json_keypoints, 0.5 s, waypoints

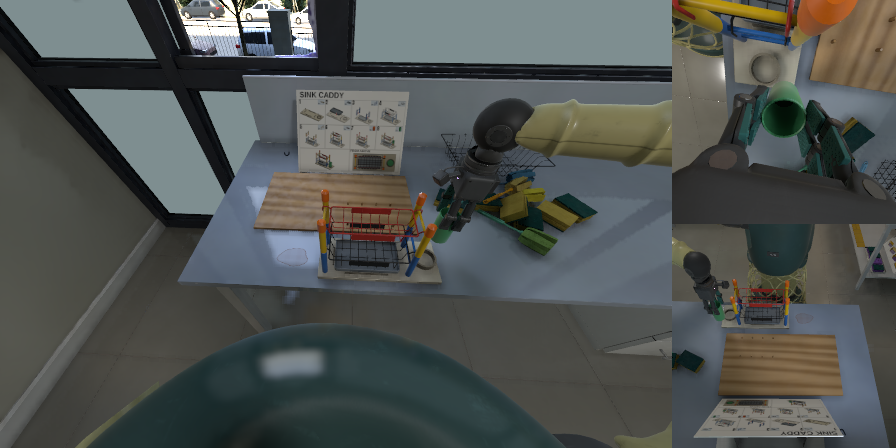R 553 -209 159, 0 1 -100, 100 -3 0, 49. Camera 126 12 577, 64 11 -76, 16 -99 0
{"arm": {"points": [552.2, -210.1, 279.3, 518.0, -208.6, 159.2, 587.4, -210.4, 159.5]}}

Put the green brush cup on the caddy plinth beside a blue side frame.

{"arm": {"points": [508.4, -188.7, 249.1, 478.1, -191.6, 129.2, 537.3, -184.7, 128.9]}}
